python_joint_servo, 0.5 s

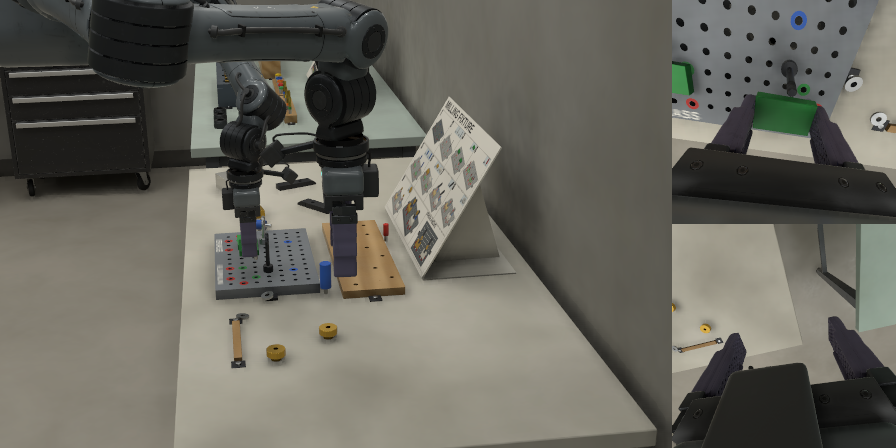R joints 75 67 -86 114 -84 -9 136, 401 -355 307, 0 0 -100, 0 -100 0, 94. L joints 37 55 -90 112 -54 -42 -43, 244 249 81, 0 0 -100, 8 -100 0, 59. Torso joints 675. Base. Camera 349 -1533 793, 3 93 -35, 100 -4 -2
right.servo_j([1.315, 1.174, -1.499, 1.985, -1.459, -0.156, 2.370])
right.gripper.move(0.094)
left.servo_j([0.641, 0.963, -1.568, 1.957, -0.948, -0.739, -0.745])
left.gripper.move(0.059)
torso.move(0.675)
base.move(0.000, 0.000, 0.000)

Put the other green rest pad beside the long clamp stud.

left.servo_j([0.602, 0.929, -1.590, 1.863, -0.836, -0.732, -0.842])
left.gripper.move(0.049)
